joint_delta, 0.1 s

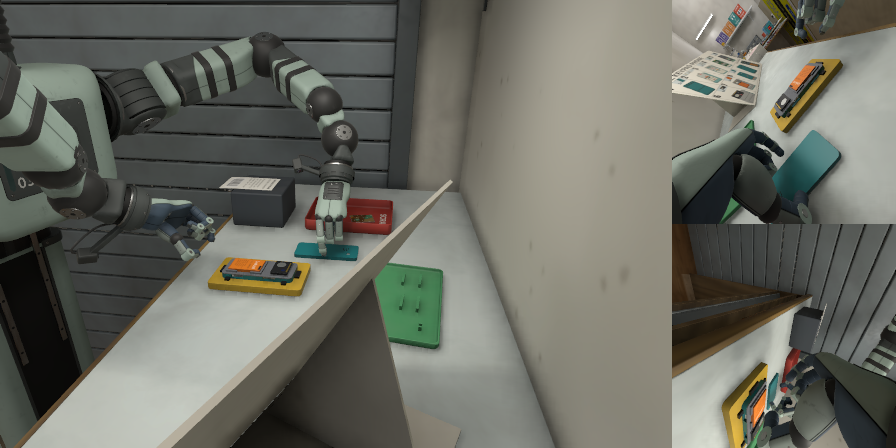R joints 124 5 51 142 4 52 -111, 333 86 55, 74 21 -64, -28 96 -1, 28, tips 13 11 90, 13 67 92, 5 37 62, -8 34 55. L joints 125 59 39 104 30 -29 -110, 468 248 17, 1 -1 -100, -30 95 -1, 33, tips 13 -8 96, 13 -72 99, 6 -36 62, -8 -34 55. Torso joints 670. Base. Camera 773 -390 376, -37 83 -41, 91 41 1

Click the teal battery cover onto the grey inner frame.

R500500500500500500500501t500500500i500500500m500500500r500500500 L494499499499495503499499t500497500i500503499m499500499r500500500 B500500500
